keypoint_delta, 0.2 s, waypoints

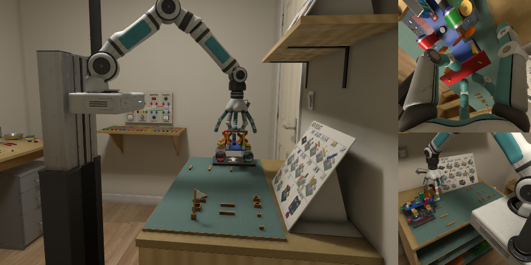R 170 192 1304, -1 100 -1, -6 -1 -100, 30, tips 0 -24 133, 90 -29 145, 14 18 134, -14 18 134, -90 -29 145. Base. Camera 1245, 0 15 99, 100 -1 0

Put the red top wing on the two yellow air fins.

R500500500500500504500500495t500499500i500500500m501500500r500501500l500500500 B500500500
